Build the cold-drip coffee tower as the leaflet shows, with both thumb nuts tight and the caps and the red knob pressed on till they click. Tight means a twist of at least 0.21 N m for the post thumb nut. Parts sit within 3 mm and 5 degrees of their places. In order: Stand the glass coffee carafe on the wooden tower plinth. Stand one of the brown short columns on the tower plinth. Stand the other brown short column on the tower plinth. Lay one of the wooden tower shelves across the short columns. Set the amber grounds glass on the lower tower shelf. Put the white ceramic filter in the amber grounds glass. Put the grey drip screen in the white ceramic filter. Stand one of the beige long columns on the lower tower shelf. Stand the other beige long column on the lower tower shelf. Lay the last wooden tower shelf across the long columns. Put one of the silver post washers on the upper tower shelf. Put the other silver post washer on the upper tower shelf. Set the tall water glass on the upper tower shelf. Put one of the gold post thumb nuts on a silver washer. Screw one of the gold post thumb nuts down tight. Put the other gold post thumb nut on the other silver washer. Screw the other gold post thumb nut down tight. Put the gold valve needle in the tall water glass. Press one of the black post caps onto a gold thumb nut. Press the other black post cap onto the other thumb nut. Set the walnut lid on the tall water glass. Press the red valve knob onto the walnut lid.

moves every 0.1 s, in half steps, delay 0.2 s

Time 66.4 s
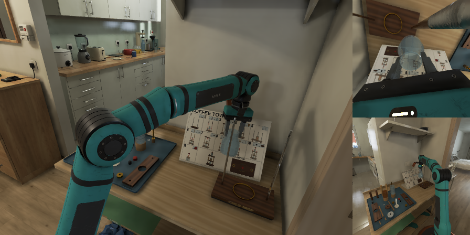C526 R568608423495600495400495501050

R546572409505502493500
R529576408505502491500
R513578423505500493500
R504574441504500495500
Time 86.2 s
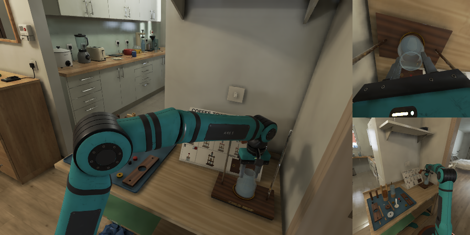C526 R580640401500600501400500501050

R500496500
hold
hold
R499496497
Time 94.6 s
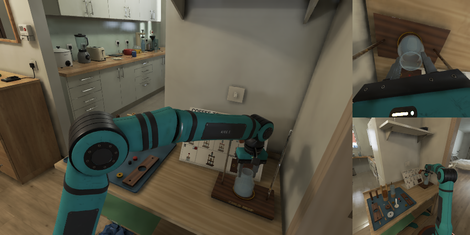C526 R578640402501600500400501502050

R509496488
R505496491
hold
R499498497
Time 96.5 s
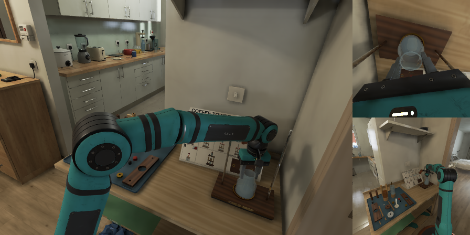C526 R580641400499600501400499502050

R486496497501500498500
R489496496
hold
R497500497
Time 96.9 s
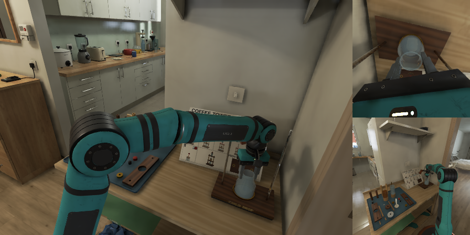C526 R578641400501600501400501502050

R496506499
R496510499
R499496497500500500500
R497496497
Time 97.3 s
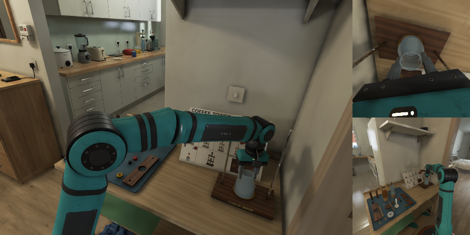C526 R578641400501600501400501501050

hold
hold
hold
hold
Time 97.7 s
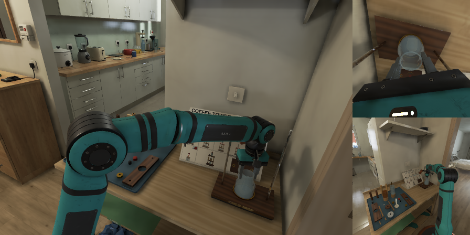C526 R578641400502600501400502501050

R496494499499500502500
R496490499
R501490503497500503500
R505492504
R507496505
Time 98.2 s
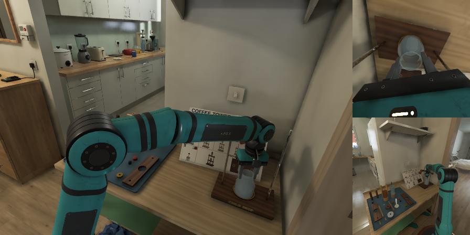C526 R578640400501600501400501501050

R502496501499500502500
hold
hold
R498496499
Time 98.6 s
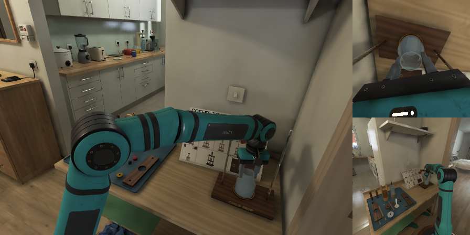C526 R579640401500600500400500501050

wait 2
R498498499
R498502499501500498500
R500504500
R499504497
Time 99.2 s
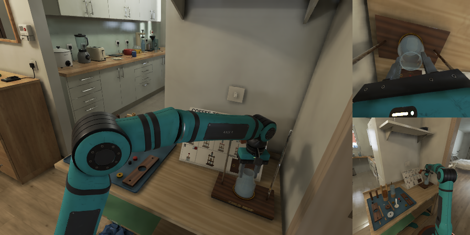C526 R579640401499600500400499501050

R499502497
hold
hold
R498498499500500500512
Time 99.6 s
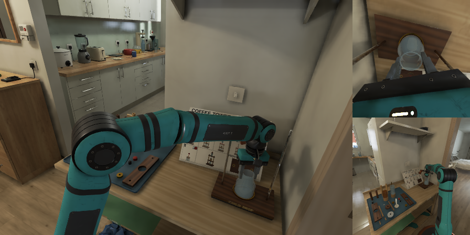C526 R579641401500600500400500501050

hold
R498496499
hold
hold
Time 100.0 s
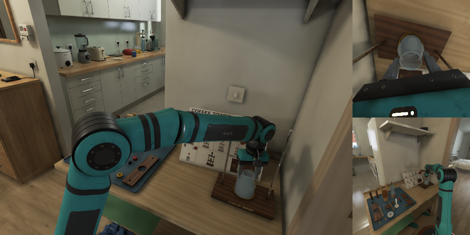C526 R579641401500600500400500501062

hold
R499482502501496503500
R499462508502492505500
R496436522503484510500
R493418536502478511500
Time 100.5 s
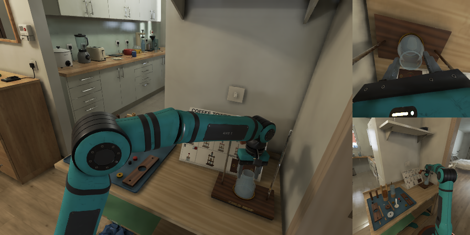C526 R579640401499600500400499500062

R485408556499470513500
R474408573496466511500
R456420586493464508500
R439434592488464504500
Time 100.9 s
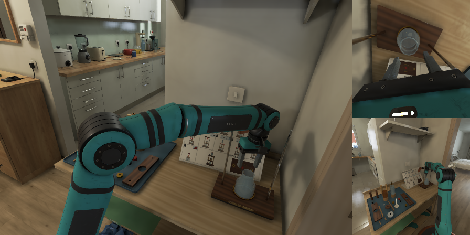C526 R578626409493600500401493486062

R420450589487464501500
R408466587486466499500
R402478582487468495500
R397484578488470493497
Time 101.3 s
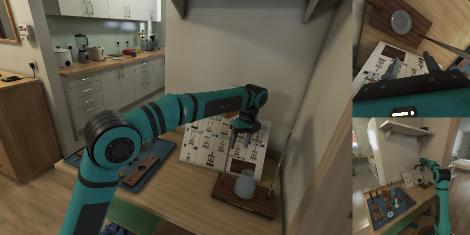C526 R567616425491599491407489465062

R393488572488470491500
R391492569488472491500
R390496567489472489500
R388496566489472489495
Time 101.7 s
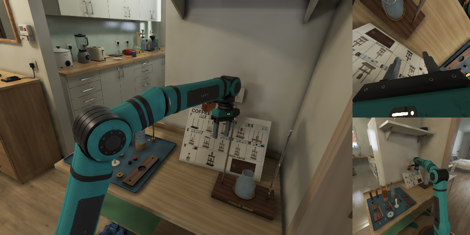C526 R549613439498598482415489449059

R387496564490472487500
R387496564492472488497
R389498564492472488500
R387496564492472488497
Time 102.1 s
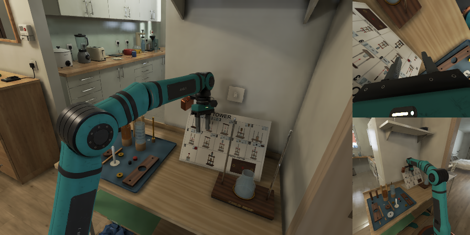C526 R530613451509596475424491436051

R387498565492472488500
R388500566494472487500
R390500569494472487500
R390500567495474485495
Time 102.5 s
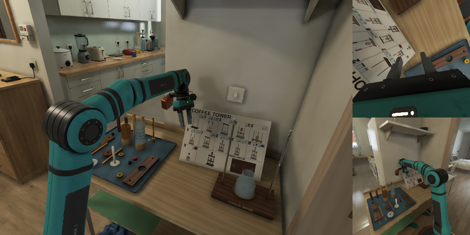C526 R511613463521594473436492424048

R388500568495474485500
R388502568495474485497
R390502569495472485500
R390502569495472485500
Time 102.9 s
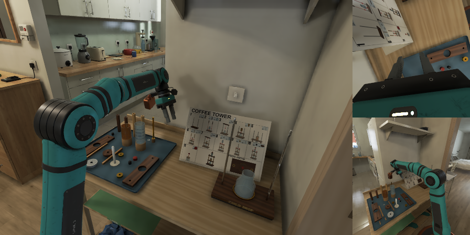C526 R492614475534590474448495415040

R390502569497472486500
R387502570497472486500
R389504571499472487500
R389506571499472485500
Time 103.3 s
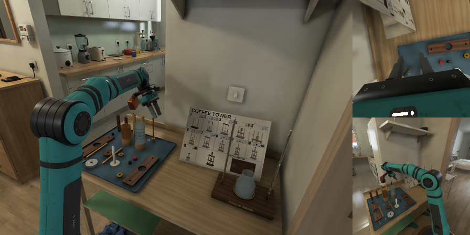C526 R473614488546586478463496407040

R391508571499472485500
R390510569499472485500
R390516569499472485500
R390522569501472486500
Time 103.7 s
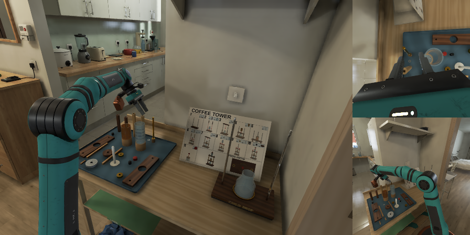C526 R453616501557581486479498402040

R391526569501474486500
R393532570503474486500
R394536568503474486500
R397540565503474486500
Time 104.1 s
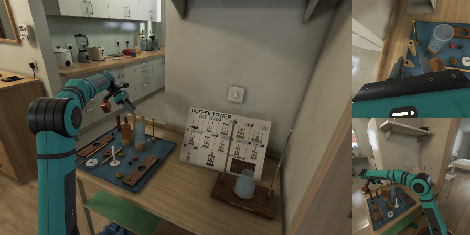C526 R434620514566575496495499400040

R407538556502476488500
R421536549502480490500
R441526535503484493500
R461518523502488494500
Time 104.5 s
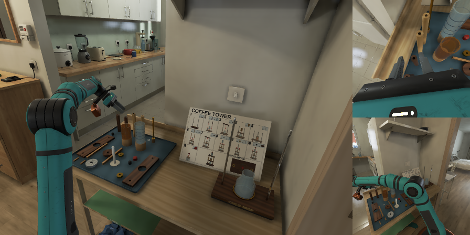C526 R416627525572569507510500401040

R480506512
hold
hold
hold
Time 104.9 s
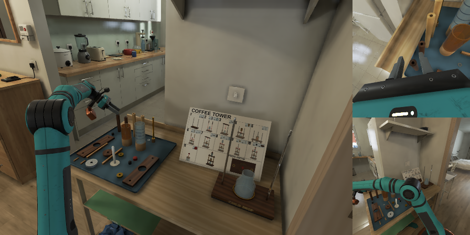C526 R409630529574566513517500401040

R503498497
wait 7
R503498499
hold
hold
R503506497
R503516497
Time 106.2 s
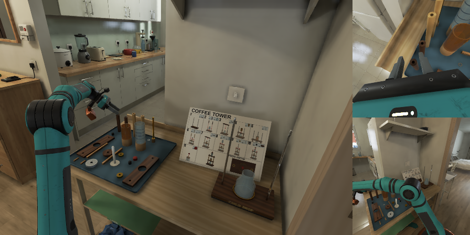C526 R410631530574567513517500401040

R503532497499500502500
R501540498
R501538498
R501528498
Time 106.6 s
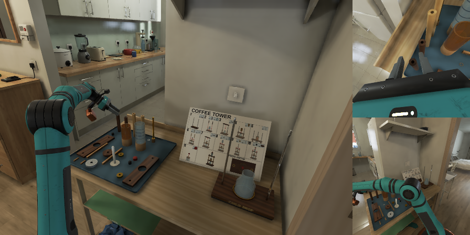C526 R410634529573567512517500401040

R501516498
hold
hold
hold
